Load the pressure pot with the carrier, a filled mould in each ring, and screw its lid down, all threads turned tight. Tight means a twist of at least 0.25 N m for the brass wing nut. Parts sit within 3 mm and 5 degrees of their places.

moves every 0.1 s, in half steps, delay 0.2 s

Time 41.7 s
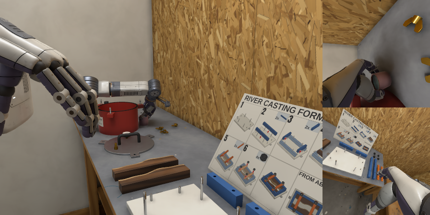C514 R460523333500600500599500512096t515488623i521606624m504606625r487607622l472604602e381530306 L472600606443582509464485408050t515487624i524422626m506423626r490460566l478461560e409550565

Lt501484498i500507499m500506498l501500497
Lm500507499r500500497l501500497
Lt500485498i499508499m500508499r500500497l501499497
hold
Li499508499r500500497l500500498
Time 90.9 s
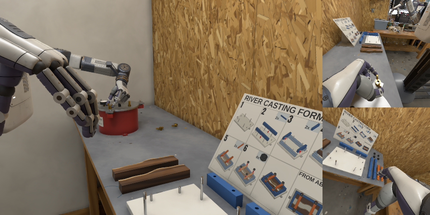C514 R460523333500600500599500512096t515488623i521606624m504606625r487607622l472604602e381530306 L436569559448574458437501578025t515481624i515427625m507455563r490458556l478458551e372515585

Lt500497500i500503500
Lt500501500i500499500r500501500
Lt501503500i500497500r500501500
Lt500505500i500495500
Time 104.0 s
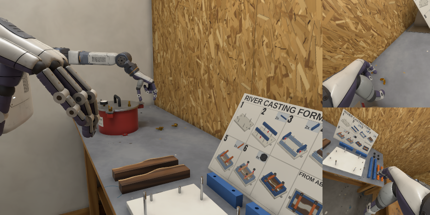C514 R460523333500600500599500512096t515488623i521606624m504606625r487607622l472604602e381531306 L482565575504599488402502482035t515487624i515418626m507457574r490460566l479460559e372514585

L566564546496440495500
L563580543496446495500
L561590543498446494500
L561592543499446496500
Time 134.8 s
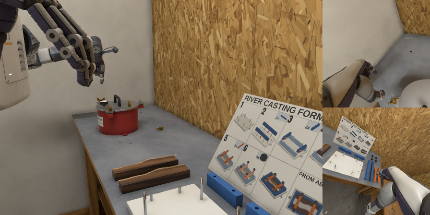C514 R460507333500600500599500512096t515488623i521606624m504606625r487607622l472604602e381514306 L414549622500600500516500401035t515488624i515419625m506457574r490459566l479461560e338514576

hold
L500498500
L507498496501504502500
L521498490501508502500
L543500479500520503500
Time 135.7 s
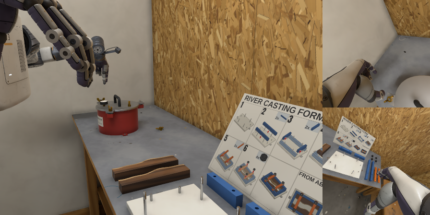C514 R460507333500600500599500512096t515488623i521606624m504606625r487607622l472604602e381514306 L421549618498600501504501400035t515488624i515419625m506457574r490459566l479461560e341512578

L603498448502546506500
L603500448502546506500
L603500448504546505500
L603504448504546505500
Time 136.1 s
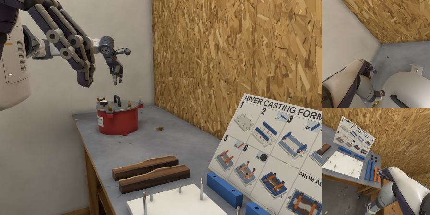C514 R460507333500600500599500512096t515488623i521606624m504606625r487607622l472604602e381514306 L441549608494600504474502403035t515488624i515419625m506457574r490459566l479461560e353503583

L597512451504546505500
L587530457504540505500
L575552462504536502500
L566574467504530502500
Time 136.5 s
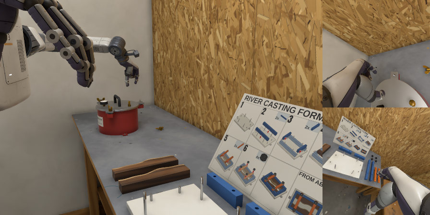C514 R460507333500600500599500512096t515488623i521606624m504606625r487607622l472604602e381514306 L460550599492599508446503416035t515488624i515419625m506457574r490459566l479461560e368494585

L559590470503526500500e564506495
L555596471503524500500
L553598473503524500500
L554596474503526500500
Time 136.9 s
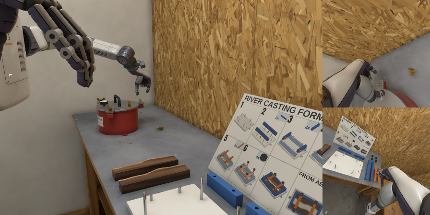C514 R460507333500600500599500512096t515488623i521606624m504606625r487607622l472604602e381514306 L474563592492599513429503430035t515488624i515419625m506457574r490459566l479461560e382492584

L553598473503526500500
L553596473503524500500
L552592474504522499500
L544578478504520499500e563530472
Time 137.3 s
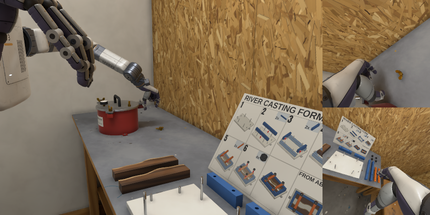C514 R460507333500600500599500512096t515488623i521606624m504606625r487607622l472604602e381514306 L485582587493599516418504443035t515488624i515419625m506457574r490459566l479461560e396496581

L531558484503516500500
L519532492502510499500
hold
hold
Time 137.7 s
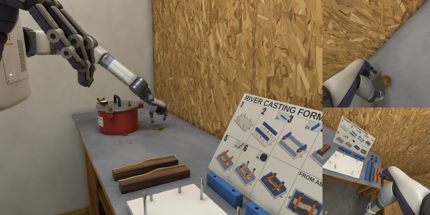C514 R460507334500600500599500512096t515488623i521606624m504606625r487607622l472604602e381514306 L493597582495598519411504455035t515488624i515419625m506457574r490459566l479461560e408501576

hold
hold
hold
hold
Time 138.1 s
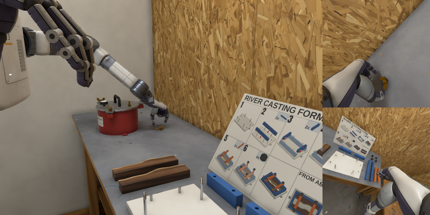C514 R460507333500600500599500512096t515488623i521606624m504606625r487607622l472604602e381514306 L494599582496598519410505456035t515488624i515419625m506457574r490459566l479461560e409503576

hold
L500506500
L498514501
L500528503
R500500500 L501534504t500499500i500501500
L501532502498500501500t500495500i500506500m500500499r500500499l500500499
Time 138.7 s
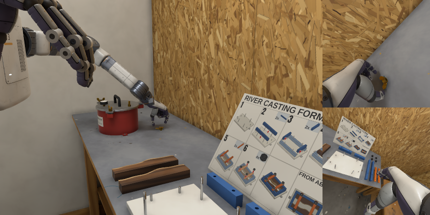C514 R460507333500600500599500512096t515488623i521606624m504606625r487607622l472604602e381514306 L494601582496598519410505456035t515488624i515419625m506457574r490459566l479461560e409503576

L501522502t500499500i500501500m499500500r499500500l500501500
L500512500t500495500i500505500m500500499
Lt500501500i500498500m500500501r500500501
hold
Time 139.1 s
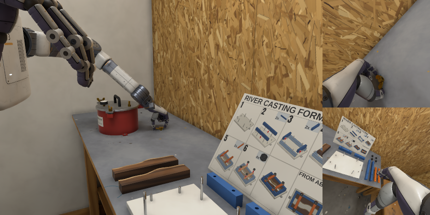C514 R460507333500600500599500512096t515488623i521606624m504606625r487607622l472604602e381514306 L494606583496598518410504456031t515486624i515422625m506457574r490460565l478461559e411506574

Lt500496500i500505500
Lt500495500i500505500
hold
Lt501495500i500505500
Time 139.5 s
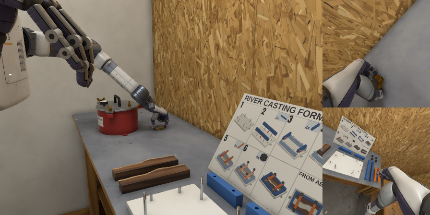C514 R460507333500600500599500512096t515488623i521606624m504606625r487607622l472604602e381514306 L494606582496598518410504456029t514485624i515424625m506457575r490460566l478461560e411507574

Lt501499500i500501500
Lt501495499i501505499m500500499r500500499l501499499
Lt501490499i501508499m500500497r500500497l501499498
Lt501487498i501511498l501500497
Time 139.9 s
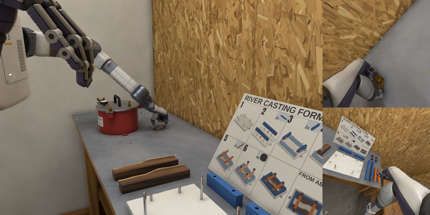C514 R460507333500600500599500512096t515488623i521606624m504606625r487607622l472604602e381514306 L494606582496598518410504456027t514483625i515426625m506457575r490460566l478461560e411507574

Li501509498m500500497r500500497l501500497
Lt502487498i501511498m500500497r500500497
Lm500500497r500500497l500500498
Lm500500497r500500497l500500498
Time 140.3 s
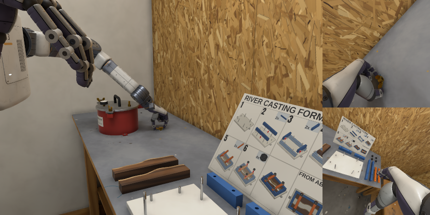C514 R460507333500600500599500512096t515488623i521606624m504606625r487607622l472604602e381514306 L494606582496598518410504456025t514482624i515428625m506457571r490460563l479461556e411507574

Lm500500497r500500497l500500498
hold
L500498500m500500497r500499497l500499498
L500490500
L500470503504498502500t501489498i501510498m500500497e488490508
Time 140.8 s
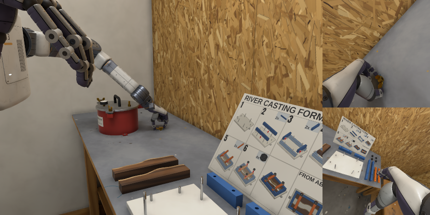C514 R460507333500600500599500512096t515488623i521606624m504606625r487607622l472604602e381514306 L494606582496598518410504456025t514482624i515428625m506457567r491460559l479461554e411507574

L494446505510496505500t501493499i501506499m500499498r499499499l500499499e484480512
L488424508519492510500t500494499i500505499m500499500r499499500l500499500e488470510
L484408509529488515500m500499502r499499501l500500501
L482398513535486520500t500493499i500507499m500500502
